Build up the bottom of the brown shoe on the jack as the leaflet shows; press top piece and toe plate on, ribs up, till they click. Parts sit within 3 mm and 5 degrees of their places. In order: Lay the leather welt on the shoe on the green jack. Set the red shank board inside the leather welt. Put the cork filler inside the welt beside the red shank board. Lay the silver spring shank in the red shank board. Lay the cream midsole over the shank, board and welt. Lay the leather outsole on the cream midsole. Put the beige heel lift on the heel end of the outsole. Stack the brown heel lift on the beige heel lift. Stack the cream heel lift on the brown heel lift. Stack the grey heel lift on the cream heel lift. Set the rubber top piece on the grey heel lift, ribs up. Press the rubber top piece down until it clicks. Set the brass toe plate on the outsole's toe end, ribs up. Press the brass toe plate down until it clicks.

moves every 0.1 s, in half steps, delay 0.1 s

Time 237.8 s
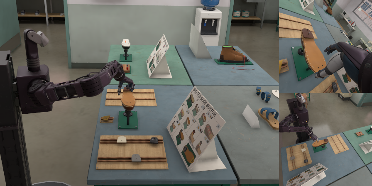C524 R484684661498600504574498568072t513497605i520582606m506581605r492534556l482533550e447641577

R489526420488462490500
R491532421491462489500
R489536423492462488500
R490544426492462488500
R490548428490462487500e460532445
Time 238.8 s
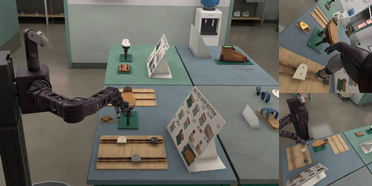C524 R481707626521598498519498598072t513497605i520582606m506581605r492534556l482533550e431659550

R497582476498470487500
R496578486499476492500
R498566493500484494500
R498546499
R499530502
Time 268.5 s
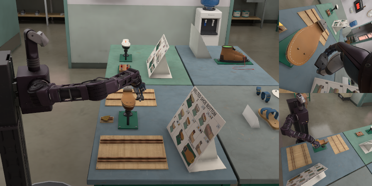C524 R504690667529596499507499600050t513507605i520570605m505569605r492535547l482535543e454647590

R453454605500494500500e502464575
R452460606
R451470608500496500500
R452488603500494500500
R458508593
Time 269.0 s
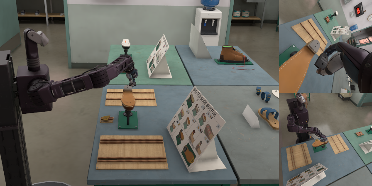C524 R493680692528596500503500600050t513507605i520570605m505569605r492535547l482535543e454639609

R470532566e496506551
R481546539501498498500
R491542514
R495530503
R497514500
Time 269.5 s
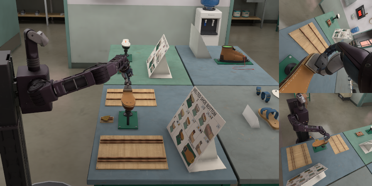C524 R487687706529596501500499600050t513507605i520570605m505569605r492535547l482535543e454642620

hold
hold
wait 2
R499500502
R497502503499500502500
R496506502497500503500t499510499i500496500r499501500
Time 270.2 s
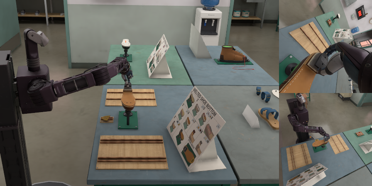C524 R487689706528596501500499600050t513507605i520570605m505569605r492535547l482535543e454642621

R496510502499500504500
R496510502
R496508502
R497504500
hold
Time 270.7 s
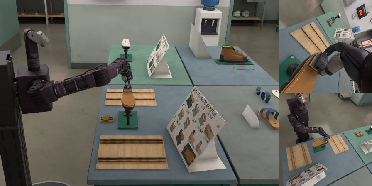C524 R486691707526596500500500600050t512507604i520570606m505570605r491536547l482535543e455644621

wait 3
R497502500
hold
Rt501509500
R498500499
hold
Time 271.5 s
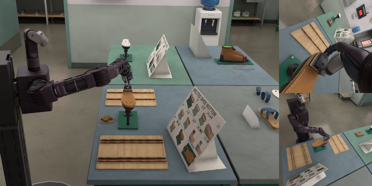C524 R486691707526596500500500600050t512507604i520570606m505570605r491536547l482535543e455644621

hold
Rt500505500i500498500m500497500
Rt499500500i500499500m500499500
Rt500498500i500502500m500502500
Rt500495500i500504500m500504500
Rt500493500i500507500m500507500r500500501l500500501
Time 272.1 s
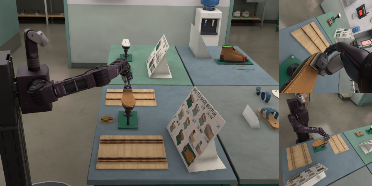C524 R487691706526596500500500600053t512506605i520572605m505572605r491536547l482535543e455644621

Rt500495500i500506500r501497503l500499503
Rt500498500i500503500r500498505
Rm500501500r500499503l501499504
R497494503r500500502l500500503
R496488502r500500502
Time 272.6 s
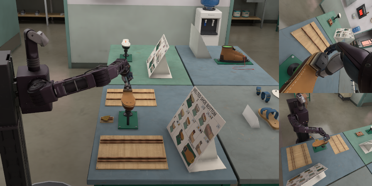C524 R487691706526596500500500600065t512501605i520578606m506578605r491534551l482534547e455644621

R498480499499500502500
R498474493500500506500r500500502l500500501
R500478487501500511500r500500502
R501488480500500516500l501500501
R499496476499500520500r500500502l501499501
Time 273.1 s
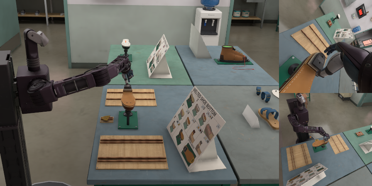C524 R487687705522598500500500600065t512501605i520578606m506578605r492534554l481534549e455643620

R501500474500500521500
R499500476500500521500
R501500477499500520500
R500500482500500516500
R498500487500500513500
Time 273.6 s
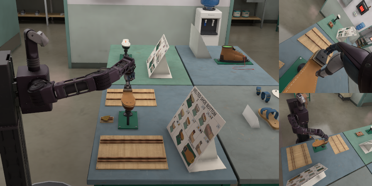C524 R487687698505600500500500600065t512501605i520578606m506578605r492534556l482533550e456647617

R496500492
hold
hold
R499498502
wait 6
R497500503
hold
hold
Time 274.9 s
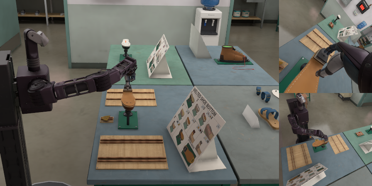C524 R487687697500600500500500600065t512501605i520578606m506578605r492534556l482533550e456648617

hold
R497504500e500498500
R497510503e499496502
R499516502e500502500
R497516503
R497520500
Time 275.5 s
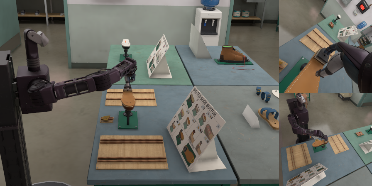C524 R487689697501600500500500600065t512501605i520578606m506578605r492534556l482533550e456648617

R497526500
R497532500496500502500
R499536502i500499500m500500501
hold
hold
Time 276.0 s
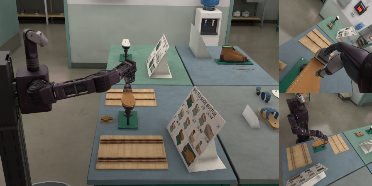C524 R487689697501600503500497600065t512501605i520579605m505578604r492534556l482533550e457649616

R500534503i501498500m501499502
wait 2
Ri501498501m500499503
hold
Rm500500503
R500534500
R500524500
R500504500
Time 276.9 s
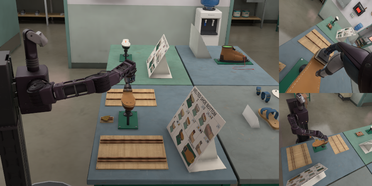C524 R487689697501600504500496600064t512501605i520578605m505578605r492534556l482533550e457649615

R499496507m501500503
R499496517
R497498529496500502500i499501500
R496500541m500504501
R496504541500502500500m500503500
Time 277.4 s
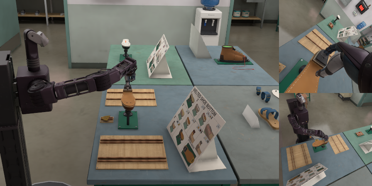C524 R487688701500600501500499600063t512501605i520577606m506576607r492534556l482533550e456649619

R497510531m500503499
R497514519
R498512509m499500498
R497508503
hold
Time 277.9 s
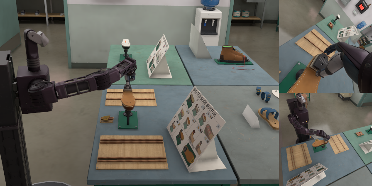C524 R487691706500600501501499600064t512501605i520577606m505578606r492534556l482533550e455651626

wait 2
Rt500504500i500497500m500495500
hold
Rt500504500i500497500m500495500
Rt500504500i500497500m500495500
Rt500504500i500497500m500495500
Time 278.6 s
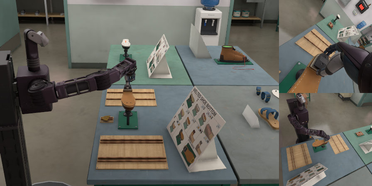C524 R487691706500600501501499600057t512504605i520575606m505574605r492534556l482533550e455651626

Rt500504500i500496500m500495500
Rt500504500i500496500m501500500
Rt500499500i500496500m500501500
Rt500502500i500500499m500498500
Rt501507500i500498500m500494499r500500498l500500499
Rt501513499i500496500m500492499l500500498
Ri500495500r500500497l501500498
Rt501513499i500494500m500492499l501500498
Rr500500498l501500498
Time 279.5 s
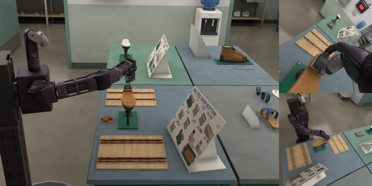C524 R487691706500600501501499600050t513508605i520571606m505571605r492533552l483533547e455651626

R497498500i499494500r500500498
R497496500r500500498l500500498
R497494500
R497494500r500500498l500500498
R497494500
R497494500
Rr500501498l500501499
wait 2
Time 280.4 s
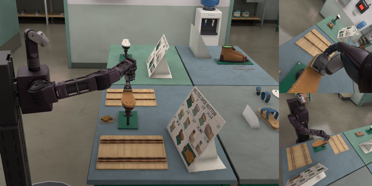C524 R487691706500600501501499600050t513508605i520571606m505571606r492534549l482534544e455650626

Rt500506500i500497500m500496500
Rt500501500i500501500m500499500r500499501l500499501
Rt500498500i500502500m500502500
Rt500496500i500504500m500504500
Rt500494500i500506500m500507500r500500501l500500501
Rr500500502l500500503
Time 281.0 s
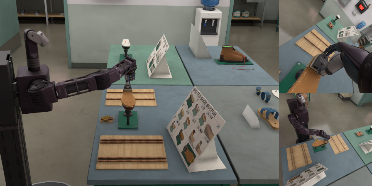C524 R487690706500600501501499600058t513504605i520575606m505575606r492533549l482533545e455650626

Rm500503500r500500504
Rm500500499l501499502
R497496500l501499502
R497492500r500500502l500500501
R499486502l500500502
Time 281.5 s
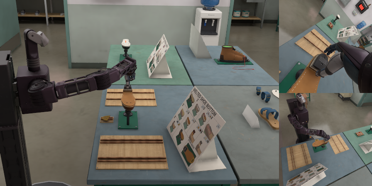C524 R487689706500600501501499600064t513501605i520578606m505577605r492533553l482532548e455650626

R499484502
R497486503r500501501
R496492502
hold
R497498500
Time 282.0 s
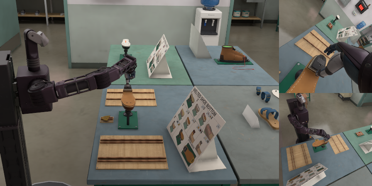C524 R487687706500600501501499600064t513501605i520578606m505577605r492534555l482532550e455649626

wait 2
Rt500499500i499502500m500496499
Rt500495500i497506500m499478492
Rt500491499i494509499m499466478
Rt500490499i494508498m500468465
Rm500481467
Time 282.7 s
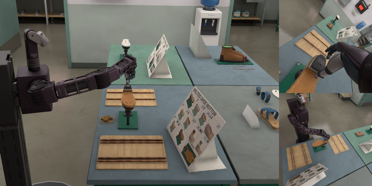C524 R487687706500600501501499600060t512493604i515587605m504544584r492534555l482532550e455649626

Ri498502499m500493483
Rm501498492
Rm500499496
hold
hold
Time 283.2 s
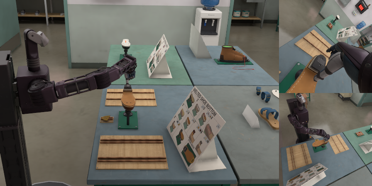C524 R487687706500600501501499600060t512490603i513587605m505537563r492534555l482532550e455649626

hold
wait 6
R487482494501506498500t500503501i499498501e498476477
R476468485504514495500t500509499i499491497
R465468476508524491500t500514495i499488493
R461482472509530489500t500514489i500487487
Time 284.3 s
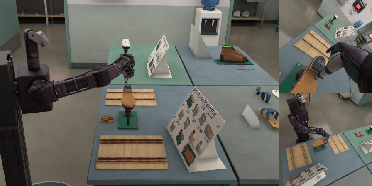C524 R483683704503600503509496599046t513499603i512577603m505537562r492534555l482532550e455642619

R456494471513534488500t500510491i500495494
R456498471516534487500t500504499i501497500m500500499l500501500
R454500471519534490500t500501497i500499497m501500500
R454502471518534491500t500501499i500499499
R452506470518536494500t500504497i500496498m500500499r500500499l500500499
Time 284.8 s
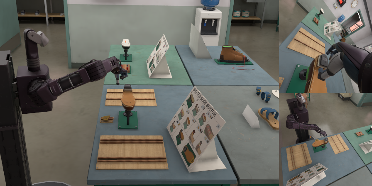C524 R474682697516598514536481591033t513508594i513570594m505537562r492534555l482533550e449628605

R454508471518536494500t500507499i501494500m500500497r500500497l500500498
R455512473518538497500t500499499i500502500m500500501r500500501l500500501
R458516475517538501500t500499500i500500499m500500501r500500501l500500501
R460522476515540504500t500496499i500504498m500500502r500500502
R461530478512540508500t500500499i500501500
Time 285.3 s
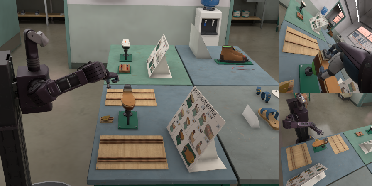C524 R465685690522595521559469575030t513510593i513568594m505537562r492534555l482533550e450629599

R464538480508540509500t500504498i500498499m500500499r500500499l501500499e512520523
R470542483507538511500t500499499i500501499m500500501r499500500l501500500e510516532
R473548485507540511500m500500501e507504545
R479550488507540511500i500502499m500500501r500500501l500500501e500492555
R482552490505540512500e494482566
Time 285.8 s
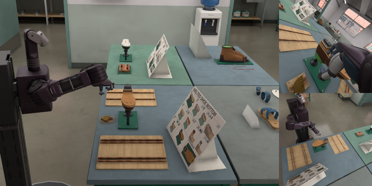C524 R457695685522595522583470548031t513509592i513570592m505537563r491534555l482533550e452634605

R485550493501538514500e487476568
R488550495497538516500e483476572
R490548497493538518500e480476570
R491546498492536519500e480486567
R493546499490536518500e489504556
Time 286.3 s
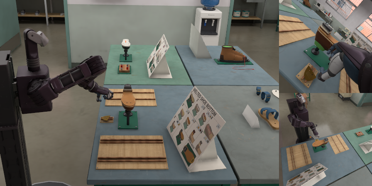C524 R454709683514598514597484516032t513509592i513570592m505537563r492534556l482533550e448629624

R496548499490536518500e493518554
R497548500489536517500e497520547
R497548500490536515500
R497548500490534512500e510548532
R497552500492528509500e517562520
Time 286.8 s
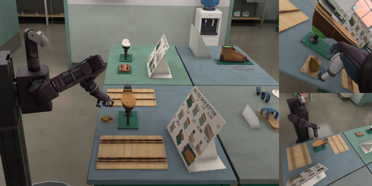C524 R453720682503600503599497487032t513509592i513570592m505537563r492534556l482533550e448636635

R497554500495522506500e516560516
R498546499497512503500
R499530502
R499514502
hold
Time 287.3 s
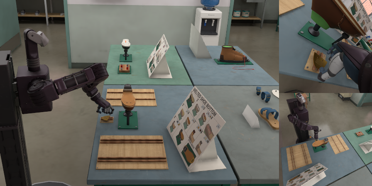C524 R453730682500600500597500477032t513509592i513570592m505537563r492534556l482533550e450645638

R498500499
hold
hold
hold
R499510502
R499522502
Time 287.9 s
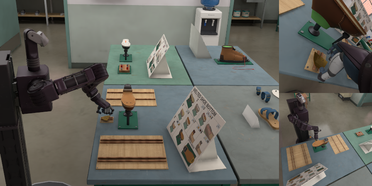C524 R453730682500600500597500477032t513509592i513570592m505537563r492534556l482533550e450645638

R499532502
R499530502
R497524500
R497516500
hold
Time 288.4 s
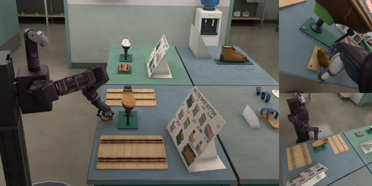C524 R453737682500600500597500477032t513509592i513570592m505537563r492534556l482533550e451651639

hold
R499502502t500504499i500495500
R499500502
hold
Rt501505500i501495500
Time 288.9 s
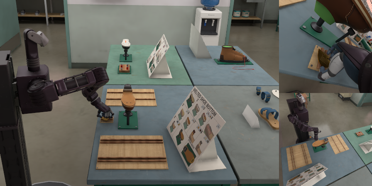C524 R453737682500600500597500477027t513512590i513567591m505537563r492534556l482533550e451651639

Ri501495500
Ri501495500
Rt500499500i500499500
Rt500501499i500497499m500500499r500500499l500500499
Rt500502499i500496499m500500497r500500497l500500498
hold
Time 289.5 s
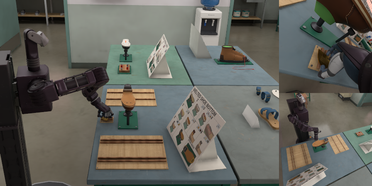C524 R453737682500600500597500477023t513514590i514563591m505537562r492534554l482533549e451651639

R497498500t500504499i501495499m500500497l501500498
R498496499m500500497r500500498l501500498
R500492500r500500498
R500486500m500500497r500500498l500500498
R499478502500498500500
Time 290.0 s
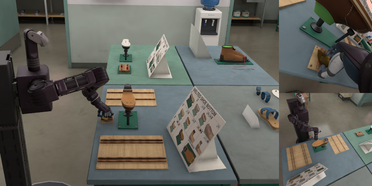C524 R453736682500600500597500477022t513515590i514563592m505537557r492534551l483533546e451650639

R497466500501492498500m500500497r500501498l500500498
R498454499504486495500e497456482
R500448497506478492500e490440484
R501448498506470490500e487436481
R501450496508466488500m500501500r499501499l500501499e489444473
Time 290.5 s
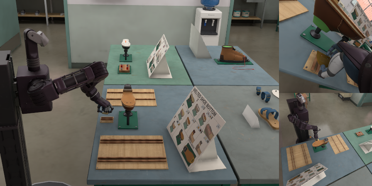C524 R454725682504600504600496491022t513515590i514562592m505537554r492534549l482533545e449639635

R502452494510464485500
R504452493510464482500t500504500i500495499e502472454
R505454494508464481500t500503500i500497500l500501500e504478449
R508454494507464482500t501503501i500497501m500499508r500498507l500499506e501476446
R511454491506464481500t501503500i500497501e497470445
